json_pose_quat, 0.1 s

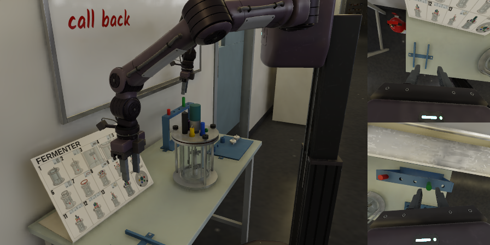R 502 -507 279, 14 -1 -99, -9 -100 0, 34. L 537 347 240, 0 0 -100, -29 -96 0, 44. Base. Camera 252 1108 691, 15 -93 -34, -99 -15 -2
{"right": {"position": [0.502, -0.507, 0.279], "rotation": [0.002, 0.996, -0.045, 0.071], "gripper": 0.034}, "left": {"position": [0.537, 0.347, 0.240], "rotation": [0.000, -0.989, 0.147, -0.001], "gripper": 0.044}, "base": [0.000, 0.000, 0.000]}

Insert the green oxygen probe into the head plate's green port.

{"right": {"position": [0.503, -0.507, 0.256], "rotation": [0.001, 0.997, -0.040, 0.071]}, "left": {"rotation": [-0.001, -0.989, 0.147, -0.001]}}
